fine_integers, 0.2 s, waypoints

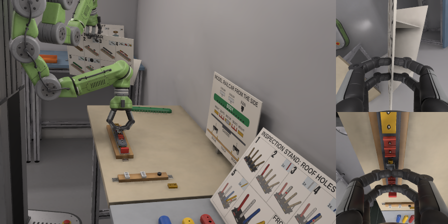R 427 -107 62, 6 -26 -96, 97 26 -1, 0, tips 18 -7 131, 18 5 131, -18 5 131, -18 -7 131. L 175 624 328, 8 33 -94, 21 92 34, 0, tips 19 6 130, 18 -8 129, -18 -9 129, -18 6 130. Base. Camera 568 -1585 681, 3 94 -33, 100 0 9
42717,-10728,6214,17760,23171,-2509,0,1842,-715,13074,1842,543,13087,-1842,529,13064,-1842,-714,13072,17519,62353,32802,3460,30368,5297,0,1928,568,12996,1842,-848,12949,-1842,-851,12915,-1842,614,12956,0,0,0

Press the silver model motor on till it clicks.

42650,-10786,5074,17769,23199,-2408,0,1842,-543,12925,1842,81,12839,-1842,70,12825,-1842,-352,12851,17522,62332,32913,3577,30317,5317,0,1791,-1125,11515,1842,1866,10737,-1942,1748,10909,-1842,-2186,9954,30,-15,-3
